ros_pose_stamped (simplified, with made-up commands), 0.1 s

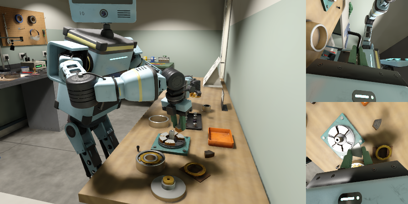R 555 -219 133, 9 25 -97, 95 -30 1, 29. L 418 118 183, -36 -93 0, 1 0 100, 6. Base. Camera 773 -982 478, -38 87 -30, 92 40 0
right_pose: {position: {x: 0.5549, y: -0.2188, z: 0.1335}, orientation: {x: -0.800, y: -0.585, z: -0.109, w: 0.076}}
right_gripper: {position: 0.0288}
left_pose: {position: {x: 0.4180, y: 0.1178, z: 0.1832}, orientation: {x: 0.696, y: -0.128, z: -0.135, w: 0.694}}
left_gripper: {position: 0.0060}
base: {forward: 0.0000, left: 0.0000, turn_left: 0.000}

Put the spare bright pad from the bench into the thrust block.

right_pose: {position: {x: 0.5380, y: -0.1862, z: 0.1112}, orientation: {x: -0.812, y: -0.568, z: -0.110, w: 0.074}}
right_gripper: {position: 0.0000}
left_pose: {position: {x: 0.4180, y: 0.1180, z: 0.1831}, orientation: {x: 0.695, y: -0.128, z: -0.134, w: 0.694}}
left_gripper: {position: 0.0000}
base: {forward: 0.0000, left: 0.0001, turn_left: 0.000}
